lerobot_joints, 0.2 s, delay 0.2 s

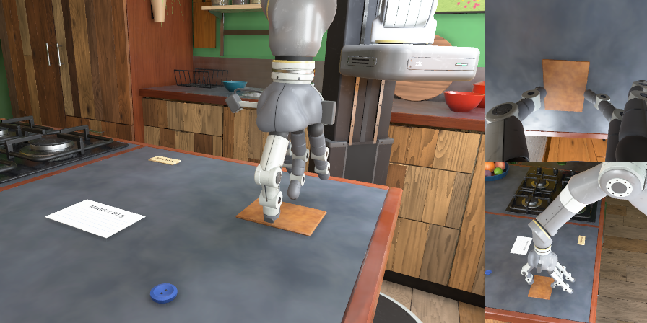R joints 35 48 -26 104 24 41 133, 371 -443 34, 1 -1 -100, -71 71 -1, 71, tips 0 -50 176, 30 120 161, 0 44 177, -30 120 161. Torso joints 911. Camera 846 -669 248, -91 30 -29, 30 95 3
{"j1.pos": 34.5, "j2.pos": 47.8, "j3.pos": -25.9, "j4.pos": 104.1, "j5.pos": 23.7, "j6.pos": 41.0, "j7.pos": 132.9, "grip.pos": 46, "thumb_x.pos": 0.0, "thumb_y.pos": -49.7, "thumb_z.pos": 176.0, "index_x.pos": 30.3, "index_y.pos": 120.1, "index_z.pos": 161.0, "middle_x.pos": 0.0, "middle_y.pos": 44.4, "middle_z.pos": 177.4, "ring_x.pos": -30.3, "ring_y.pos": 120.1, "ring_z.pos": 161.0, "t1.pos": 910.6}

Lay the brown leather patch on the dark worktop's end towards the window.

{"j1.pos": 34.7, "j2.pos": 48.1, "j3.pos": -25.7, "j4.pos": 104.2, "j5.pos": 24.1, "j6.pos": 40.7, "j7.pos": 132.8, "grip.pos": 47, "thumb_x.pos": 0.0, "thumb_y.pos": -49.1, "thumb_z.pos": 176.2, "index_x.pos": 30.3, "index_y.pos": 125.1, "index_z.pos": 157.0, "middle_x.pos": 0.0, "middle_y.pos": 46.5, "middle_z.pos": 178.2, "ring_x.pos": -30.3, "ring_y.pos": 125.1, "ring_z.pos": 157.0, "t1.pos": 910.6}
